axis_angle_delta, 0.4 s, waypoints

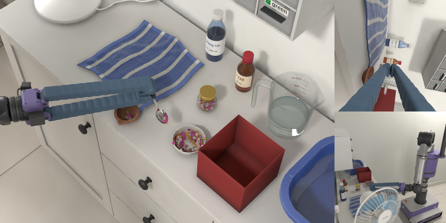R 888 262 76, 83 -54 -9, 11 -1 99, 0. Camera 293 -381 1191, 42 40 -81, 68 -74 -1

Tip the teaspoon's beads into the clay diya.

position: -1.3 6.3 -0.6; rotation: 0.60 0.09 -0.79 2.3; gripper: 0.0
